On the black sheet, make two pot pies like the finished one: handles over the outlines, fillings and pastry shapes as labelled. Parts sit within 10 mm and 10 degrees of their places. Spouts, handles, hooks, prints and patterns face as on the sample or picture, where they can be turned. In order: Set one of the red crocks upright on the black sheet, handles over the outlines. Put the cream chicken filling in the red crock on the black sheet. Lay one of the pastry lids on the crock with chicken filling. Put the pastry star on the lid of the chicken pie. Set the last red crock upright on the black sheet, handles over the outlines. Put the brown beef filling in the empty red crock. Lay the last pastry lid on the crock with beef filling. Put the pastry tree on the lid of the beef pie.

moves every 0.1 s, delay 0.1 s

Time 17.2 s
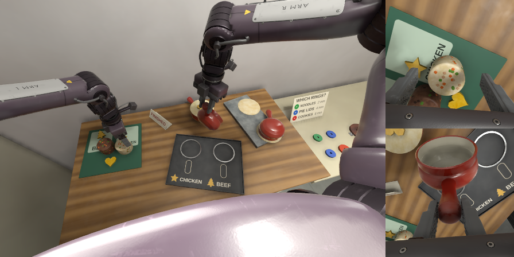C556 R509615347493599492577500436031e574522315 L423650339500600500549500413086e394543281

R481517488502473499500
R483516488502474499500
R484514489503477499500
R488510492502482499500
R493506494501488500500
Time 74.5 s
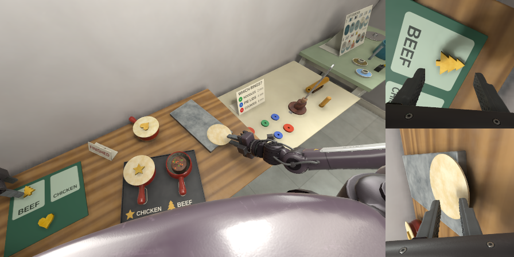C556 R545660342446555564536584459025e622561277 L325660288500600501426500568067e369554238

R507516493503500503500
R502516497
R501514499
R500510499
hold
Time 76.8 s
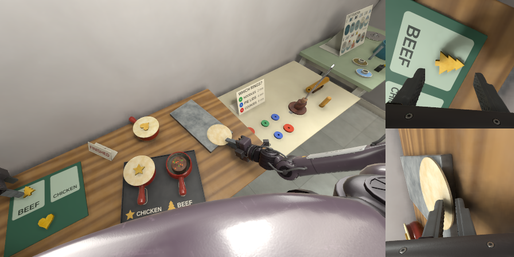C556 R542668345444551565534586461011e618569284 L326660288500600500426500568067e369554237

R501501498500500500500
hold
hold
R501497499500500500500
R501490499502500502500
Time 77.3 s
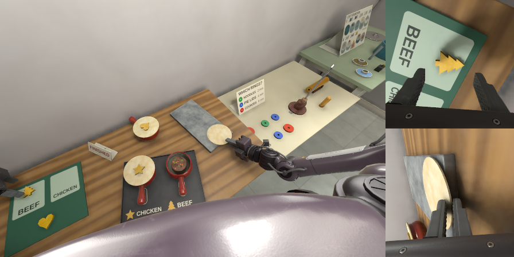C556 R542668345444550566532587462009e618569283 L326660288500600500426500568067e369554238

R500481500504500504500
R499474500505500505500
R495467497505497505500
R489464493505494505500
R479465486504488505500
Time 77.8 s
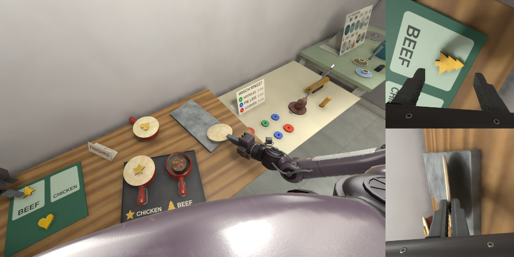C556 R540654345438539568526592471004e621564278 L326660288500600500426500568067e369554237

R469470477503482505500
R460477469503477505500
R455486464503474506500
R452493461503472506500e489510520
R453499461502472506500e486511527
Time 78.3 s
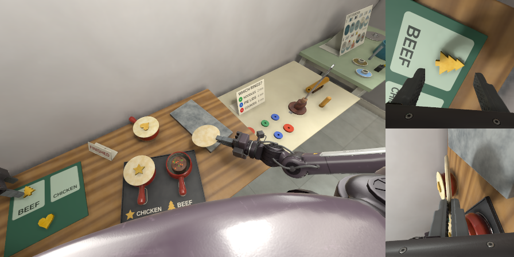C556 R520642330413528541525596487004e621563280 L326660288500600501426500568067e369554238

R456504463501474505500
R463508467501477505500
R473509475501482504500
R483508483500488503500
R492504491500494502500
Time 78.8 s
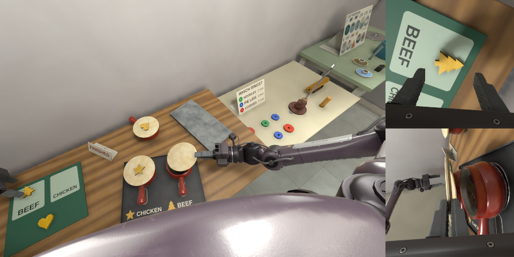C556 R499645313402520501520598498004e612571292 L326660288500600500426500568067e369554237

hold
R501499499
hold
R501500499
R501503499
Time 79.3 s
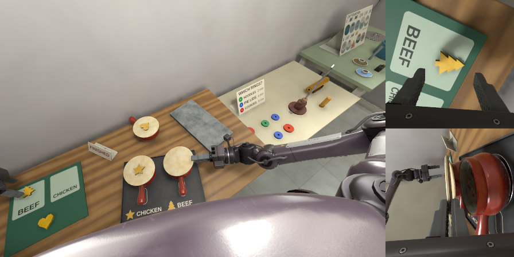C556 R498646312402519498519598499004e611571293 L326660288500600501426500568067e369554237

R501507499
R501511500501500501500
R501513500
R502513499501501501500
R502513499
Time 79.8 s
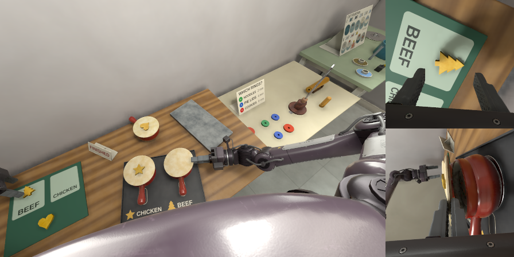C556 R498651312402518498518598500004e608576294 L326660288500600500426500568067e369554237

R502512499
R502509499500500498515
R502506499500500497500
hold
hold
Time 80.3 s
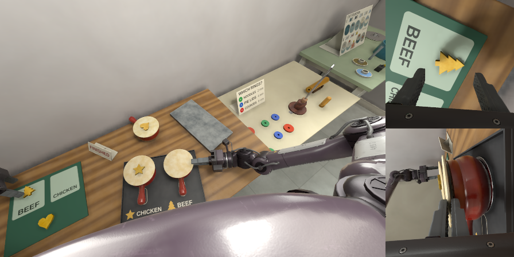C556 R498656312401517499517599500017e607578295 L326660288500600500426500568067e369554237

hold
hold
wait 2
R502500499
hold
R502500499
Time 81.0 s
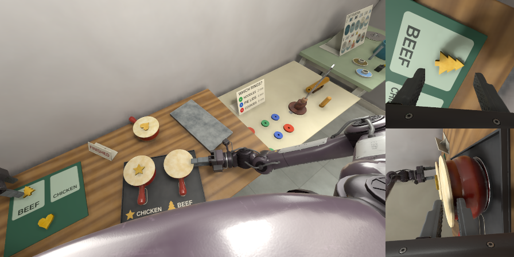C556 R498656312402518499518598500019e607578295 L326660288500600500426500568067e369554237

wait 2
R505499499 L502504499500499500500
R509498499 L502509499
R514495500 L501514498
R518491500 L501517499
R523484500498500500500 L501517499
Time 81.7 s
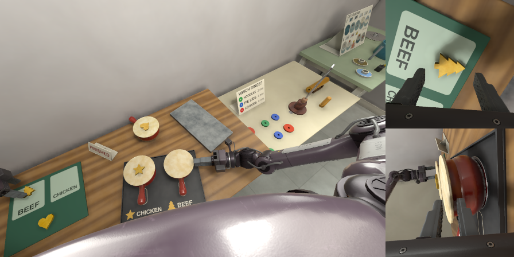C556 R503654312402518499518598500019e610574292 L326665287500600500426500567067e370557240

R528478502496501500500 L502515499
R534474505492502501500 L502511499
R540472507486502501500 L501507498500500500476
R547474511480503501500 L501502499
R552477514475505501500
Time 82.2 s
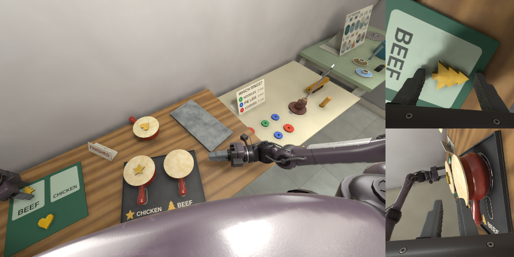C556 R520642315402518499517597483019e621561279 L326672287500600500426500567067e370560243

R555479515473505501500
R555480515473505501500
R551481515474505501500
R545483513477504501500
R534487510483503500500
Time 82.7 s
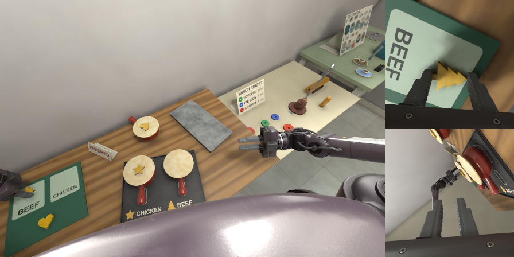C556 R549631323401516501512577437019e626553266 L326672288500600500426500567047e370560243

R523491506488502500500
R512495502494501501500
R504499500
hold
R500500499500500500500
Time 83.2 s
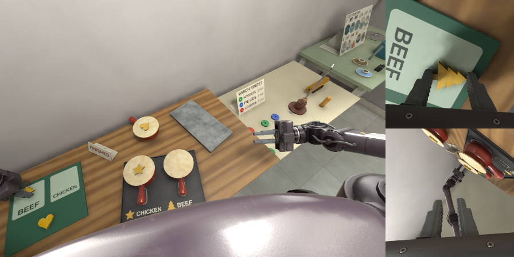C556 R558628326401516501510566426019e626553265 L326672288500600500426500567046e370560243

hold
R500499499
L501498499
L501493499
L504486500
L513480501500501500500
L523476504500503500500
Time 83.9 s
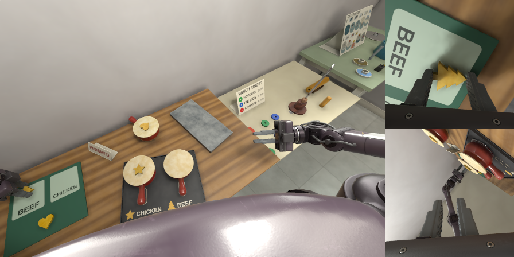C556 R558628326401516501510566426019e626553265 L327668288500600500426500567046e369557239

L537477507500505500500
L548480509499506500500
L556483511499506500500
L560486512500507500500
L562489511500507499500
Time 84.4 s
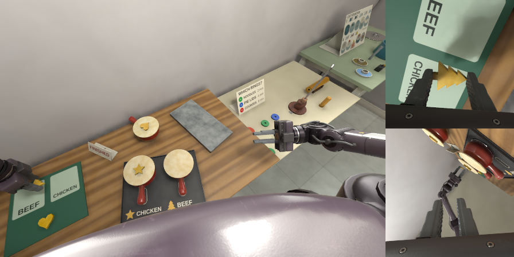C556 R557628326401516501510566426019e626553265 L351657293499600500433500574046e368553229

L563490510500507499500e500496506
L563491509500508499500e500496512
L563492510500508500500e501497518
L563493508500507500500e502499524
L563492509500507499500e504498529
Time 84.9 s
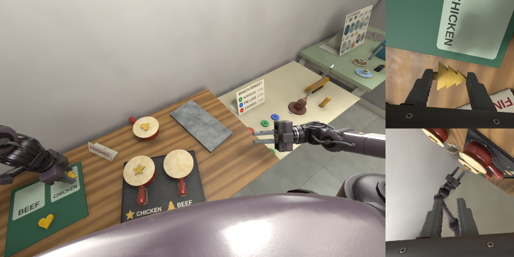C556 R557628326401516501510566426019e626553265 L385653299499600500444500583046e368552236

L563493509500507499500e506499535
L563493509500508500500e511499541
L562493509500508500500e515498545
L562493509500507499500e519498547
L562493509500507499500
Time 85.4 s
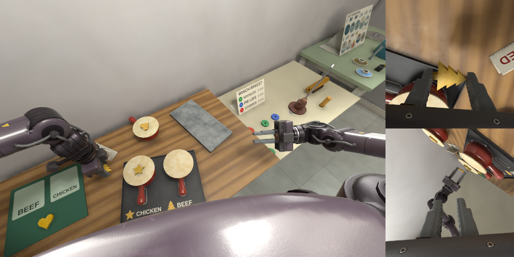C556 R557628326401516501510566426019e626553265 L419649304499600500457500590046e375550258

L562493508500507499500
L562494508500507500500
L563496508500508500500e542495549
L563498507500508499500e548491546
L561499506500507499500e549495539
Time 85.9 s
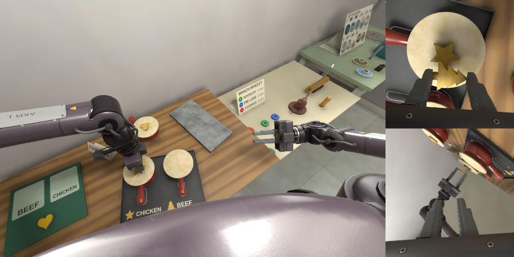C556 R557628326401516501510566426019e626552264 L454646309499600500470500595046e395549283

L557501505500507499500
L551502504501506500500
L539502502501504500500
L527502501500503499500
L512501500500502499500
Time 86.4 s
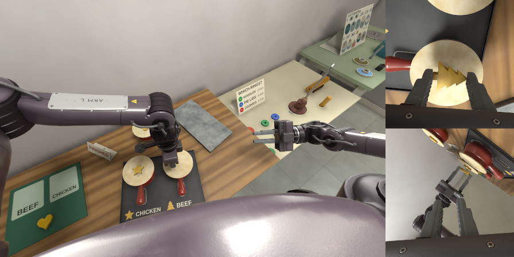C556 R557628325401516501510566426019e625552264 L481647311499600500480500598046e415551295

hold
L499499499
hold
hold
L499502499
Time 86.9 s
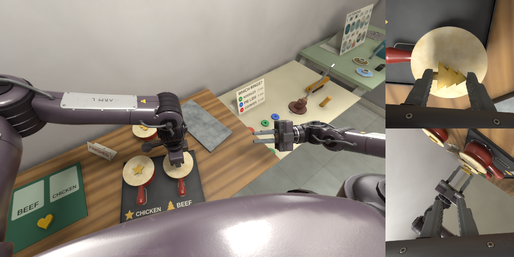C556 R557627326401516501510566426019e626552264 L483647312500600500481500598046e417551296

L499505499
L499508499
L499510498
L499511498
L498511499
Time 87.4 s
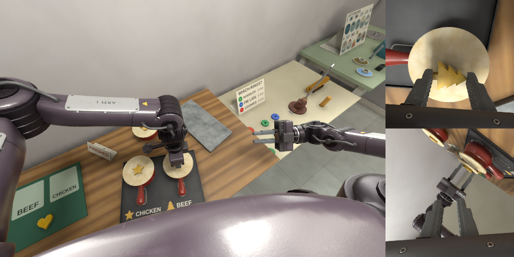C556 R557627325401516501510566426019e625552264 L483651311500600499481501598046e417554296

L498509499
L499506498501500500518
hold
hold
hold
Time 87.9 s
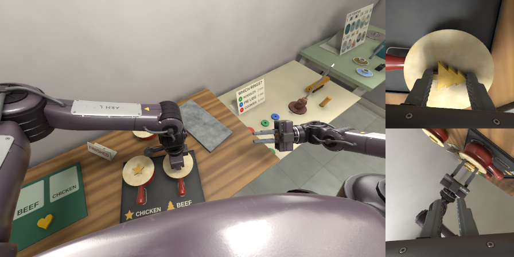C556 R557627325401516501510566426019e625552264 L483655311500600500481500598056e417556296

hold
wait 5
L498500498
hold
hold
hold
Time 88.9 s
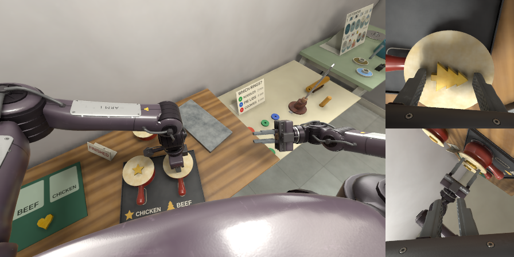C556 R557627325401516501510566426019e625552264 L483655311500600500481500598064e417556296

L499493499e502493501
L499486499
L497479498
L494474496e496478498
L486470493e491469495
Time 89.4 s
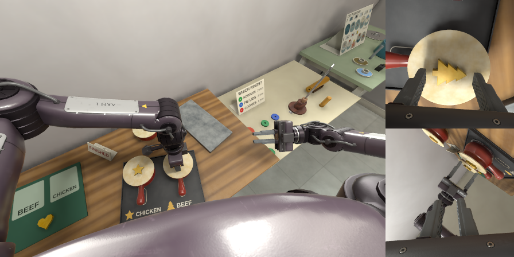C556 R557628325401516501510566426019e625553264 L482648311500600500481500598064e415549295

L478468490e482465489
L469469486e476467483
L463471483e468473477
L462474483
L465477485e473482474
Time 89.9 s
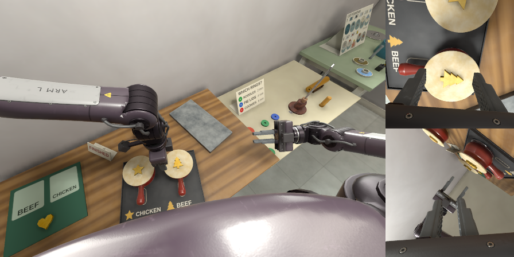C556 R557628326401516501510566426019e625553265 L467632305500600501481499598064e399533284

L474482489e483479478
L483487492e490483484
L491493495e494494492
hold
hold
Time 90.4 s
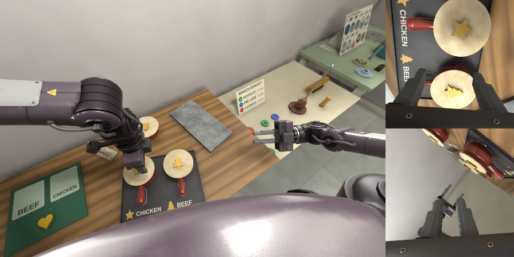C556 R557628326401516501510566426019e625553265 L457625301500600501481499598064e393527277

hold
hold
hold
hold
hold
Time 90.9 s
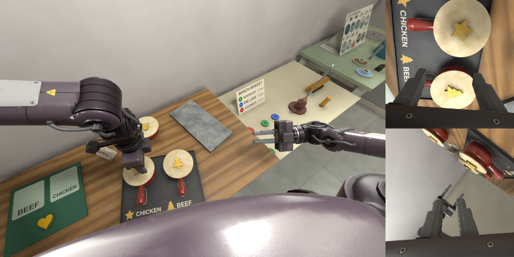C556 R557628326401516501510566426019e626553265 L457625301500600500481500598064e393527277

hold
hold
hold
hold
hold
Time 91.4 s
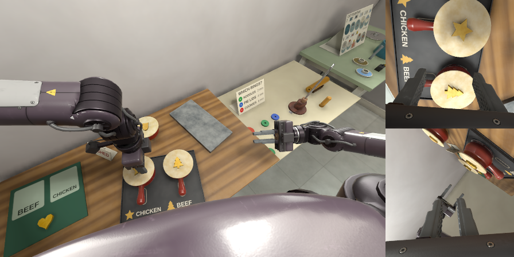C556 R557628326401516501510566426019e625553265 L457625301500600500481500598064e393527277

done
